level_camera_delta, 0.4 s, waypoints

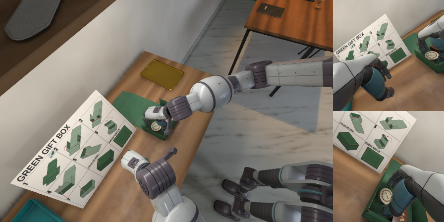R -81 787 370, 0 100 -1, -88 0 48, 67, tips 21 14 153, 30 101 155, 6 101 154. L -136 713 145, 0 100 0, 87 0 -49, 30, tips 21 -33 153, 30 -83 154, 6 -84 154. Base. Camera 830, -3 87 50, 100 3 0

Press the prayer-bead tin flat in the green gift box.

R499428520488509501505t500498500i500502500m500503500 L507500511500500500496t500495499i500500500m500501500 B500500500
